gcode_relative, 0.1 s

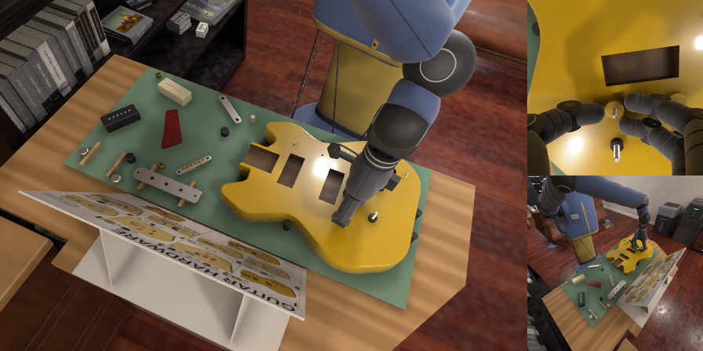R 745 243 62, 0 -1 -100, -100 -1 0, 19, tips 0 -24 159, 15 19 161, -15 15 161. Base. Camera 1154 244 716, -47 -24 -85, -56 82 8

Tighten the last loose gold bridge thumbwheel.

G91 G1 X0.3 Y0.5 Z-0.3 A0.0 B0.1 C11.4 S19.2
M100 (thumb) 0.0 1.0 0.0
M100 (middle) 0.0 2.0 0.0
